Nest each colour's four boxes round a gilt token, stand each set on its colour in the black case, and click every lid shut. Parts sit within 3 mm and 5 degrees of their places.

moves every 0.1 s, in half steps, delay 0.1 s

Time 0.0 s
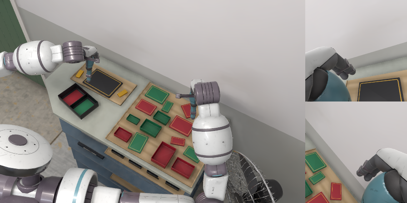C555 R552776446500600499512501599119t521486652i530630654m506630655e563793335 L432789505500600500488500401119t522514652i530370654m506370654e316764468

hold
R500496500 L500496500e505510504
R500484500e500486497 L501484498e511524509
R500470497e498470496 L500470497e517522511
R500458497e499456492 L498458499e518512507
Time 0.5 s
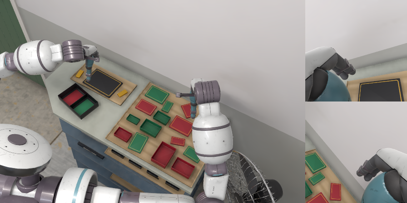C555 R552772446500600499512501599119t521486652i530630654m506630655e563790334 L432785504501600500488500401119t522514652i530370654m506370654e318767470

R498450499e498442490 L498448499e520502504
R498442499e498432487 L501444498502500501500e524498502
R500442500e498432487 L500444500e523490501
R500452500e498444490 L500452500e517484499
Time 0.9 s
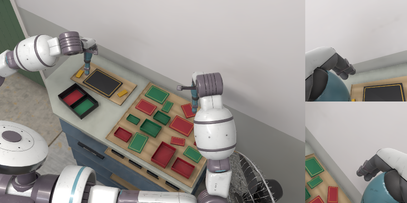C555 R552759445500600500512500599119t521486652i530630654m506630655e562775332 L432773504501600501488501401119t522514652i530370654m506370654e323766470

R500458503500500500500e498446490 L502456501e513484498
R502456501e498448490 L502460501e513484498
R500458500e498452490 L500462500e513484498
R500464500e498454490 L501464498e513486498
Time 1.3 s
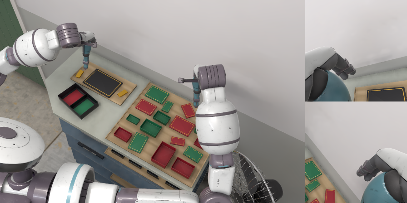C555 R552750446500600499512501599119t521486652i530630654m506630655e562763330 L432764504501600501487501401119t522514652i530370654m506370654e326762470

R500464500e498456490 L500464500e513486498
R500468500e498460490 L500468500e513488498
R500472500e499464492 L500472500e513492498
R500470503e498458490 L502472501e517496496
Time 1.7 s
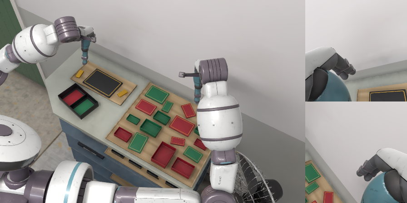C555 R552743446500600499512501599119t521486652i530630654m506630655e561753328 L432756504500600501488501401119t522514652i530370654m506370654e329760469

R500474503e499460492 L502476501e517498496
R500488503e500476494 Le517514496
R500500503e500490497 L499502502497500500500
Le513514500
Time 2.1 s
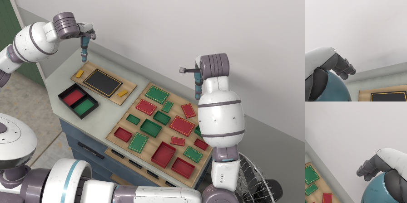C555 R552740446500600499512501599119t521486652i530630654m506630655e561747326 L432754504501600500487500401119t522514652i530370654m506370654e332762469

L502498501500500500500
hold
hold
B500500497
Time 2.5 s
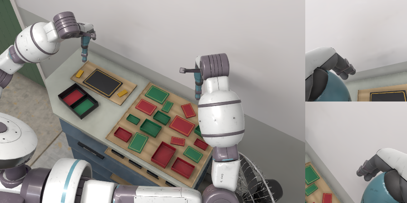C555 R552740446500600499512500599119t521486652i530630654m506630655e561747326 L432754505501600500487500401119t522514652i530370654m506370654e333763469

B501500488
B503500474
L503500500 B505501459
B506501447
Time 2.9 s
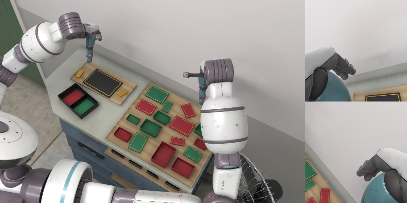C555 R560740435500600499519501598119t521486652i530630654m506630655e561747315 L445754502501600500480500402119t522514652i530370654m506370654e343763474

B507500438
B507500432
B507501429
B508501428
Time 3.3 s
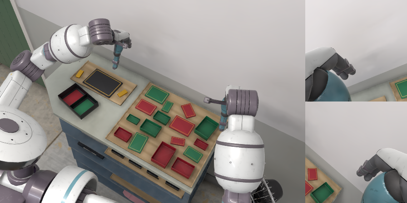C555 R580740401500600500539500592119t521486652i530630654m506630655e556748283 L480754490500600499461500408119t522514652i530370654m506370654e375763482

B508500431
B507500438
B505501448
B504501459
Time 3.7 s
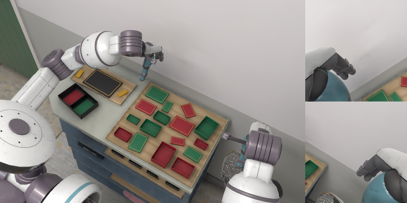C555 R591740366500600500556500583119t521486652i530630654m506630655e545748255 L511754472500600500444500417119t522514652i530370654m506370654e405763485

B503500471
B502500486
hold
hold
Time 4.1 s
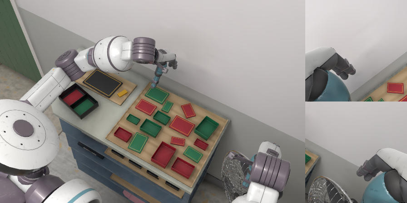C555 R593740356500600500560500580119t521486652i530630654m506630655e541748247 L518754466500600500440500420119t522514652i530370654m506370654e414763485

hold
hold
hold
hold
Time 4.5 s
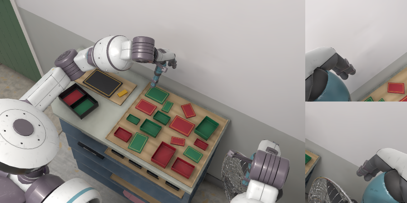C555 R593740356500600500560500580119t521486652i530630654m506630655e541747248 L518754467501600500440500420119t522514652i530370654m506370654e414763485

hold
hold
hold
R499500502t500501500i500499500m500499500 L489516509500502500500t500499500i500501500m500501500e477498512
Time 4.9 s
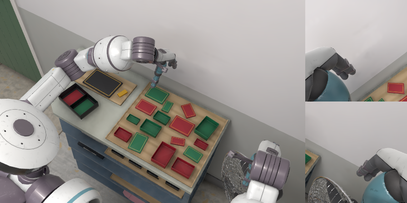C555 R593740356500600499560500580119t521486652i530630654m506630655e541747248 L518754467500600499440500420119t522514652i530370654m506370654e414763485

R497498503t500504501i500496501m500496500 L477536520t500496501i500504501m500504500e447494526
R496498505t500507501i500493501m500493500 L464558533500504500500t500493501i500507501m500508500e415488538
Rt500509501i500491501m500490500 L454570542500506500500t500491501i500509501m500510500e397488541
Rt500510500i500491500m500490500 L447580547498506499500t500490500i500509500m500510500e399516535
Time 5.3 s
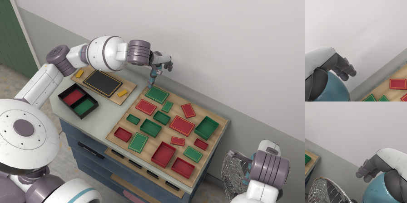C555 R592740357500600500560500580107t522494653i530621655m506623654e541747247 L511765473500600501437500422107t522506653i530379655m506378654e398761492

Rt500510500i500491500m500489500 L447582547498508499500t500490500i500509500m500510500e410542526
Rt500510500i500490500m500489500 L448588545499508502500t499490500i500510500m500510500e412556520
Rt500506500i500491500m500495500 L450584547500506500500t499490500i500510500m500511500
Rt500505500i500497500m500495500 L448586545498506499500t500489500i500510500m500511500
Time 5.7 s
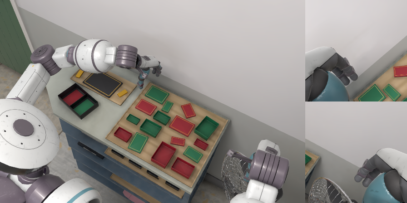C555 R593740357500600500560500580083t522506653i530608655m506610654e541747247 L500784483500600500433500426081t521493653i530392655m506391654e379771496

Rt500501500i500501500m500499500 L447586547499506502500t500489500i500510500m500511500
Rt500511500i500495500m500496500 L447584547500506500500t500490500i500511500m500511500
Rt500501500i500500499m500499500 L448584545500506500500t500491500i500504500m500505500
Rt500503500i500499500m500498500 L448584545500508500500t500498500i500504500m500505500
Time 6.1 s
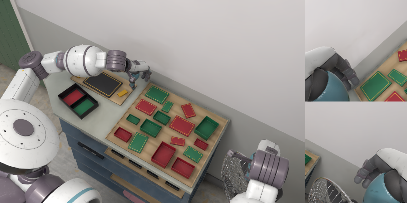C555 R592740357500600500560500580073t522513653i530605655m506607654e541747247 L488803493500600500430500429056t521480653i530404655m506404654e361783497

Rt500497500i500501500 L450582547500508500500t500498500i500504500
L447582547500506500500t500498500m500501500
L446580548500506500500t501485498i500510498m500505499
L446576548500506500500t500499500i500500499m500501500
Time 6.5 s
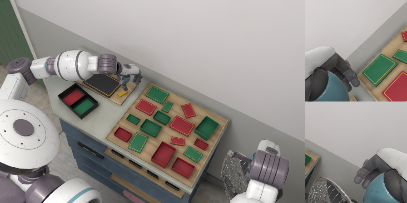C555 R592740357500600500560500580076t522510653i530607655m506606655e541747247 L477821504500600500426500433046t521475653i530410654m506407654e344791494

L448568545500504500500t500502500i500497500
L459552536500504500500
L474534525m500499500
L487516512t500501500
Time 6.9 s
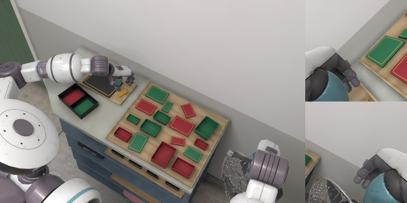C555 R592740357500600500560500580076t522510653i530607655m506606655e541747247 L468832512500600500424500435049t521476653i530407654m506408654e333794491

hold
L500500500
hold
L500502500
L500514497
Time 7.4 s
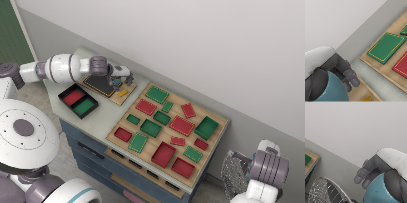C555 R592740357500600500560500580076t522510653i530607655m506606655e541746247 L467833512500600500424500435049t521477653i530407654m506407654e332794491

L498528496500502500500
L500540494
L500542497500502500500e494510495
L500534497
